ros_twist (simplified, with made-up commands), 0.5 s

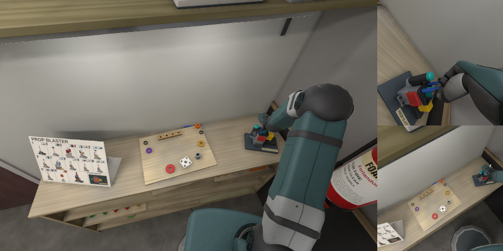R 663 -126 188, 14 -35 -92, 97 24 6, 0, tips 15 36 124, 16 56 125, 6 45 62. Base. Head 11 51. Camera 14 187 927, 61 12 -78, 19 -98 0

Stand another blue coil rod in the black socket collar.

twist: {linear: {x: 0.000, y: 0.000, z: -0.009}, angular: {x: 0.00, y: 0.00, z: 0.00}}
gripper: {position: 0.000}
thumb: {thumb_x: -0.001, thumb_y: -0.007, thumb_z: 0.002}
index: {index_x: -0.001, index_y: 0.006, index_z: 0.001}
middle: {middle_x: 0.000, middle_y: 0.000, middle_z: 0.000}
cmd_vel: {linear: {x: 0.000, y: 0.000}, angular: {z: 0.000}}
head: {pan: 0.00, tilt: 0.00}
